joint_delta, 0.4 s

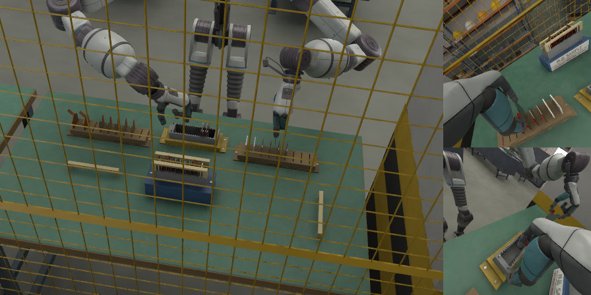R joints 95 44 -88 101 111 -66 -62, 610 -76 113, -1 -2 -100, -35 94 -1, 43, tips 21 14 153, 22 101 155, 9 54 92. L joints 44 56 -25 126 42 -84 43, 626 295 159, 1 -1 -100, -100 1 -1, 29, tips 21 -24 153, 22 -91 154, 9 -56 80. Torso joints 510. Base. Camera 2002 209 1420, -70 -5 -71, -14 99 6

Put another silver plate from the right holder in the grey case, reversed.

R511634462627280701951499t500500500i500499500m500500500 L560398418528424400555485t500494499i501505499m500500500 B500500500
